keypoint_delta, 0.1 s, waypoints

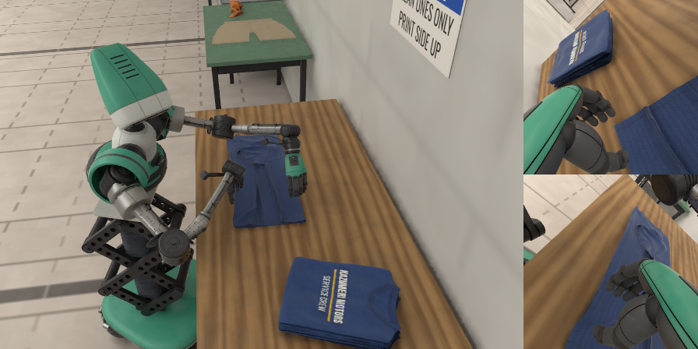R -155 1103 1355, 0 100 -1, -13 1 99, 49, tips 15 15 124, 21 79 125, 4 79 126, -13 80 122, -28 82 109. L 75 1095 1378, 0 100 0, -11 0 99, 50, tips 15 -15 124, 21 -79 125, 4 -79 125, -13 -80 121, -27 -81 109. Base. Camera 2019, -2 60 80, 100 3 0

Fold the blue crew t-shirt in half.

R500500502500499494499500503t500500500i500500500m500500500r500500500l500500500 L500500502500500496500500505i500500500m500500500r500500500l500499500 B532458508
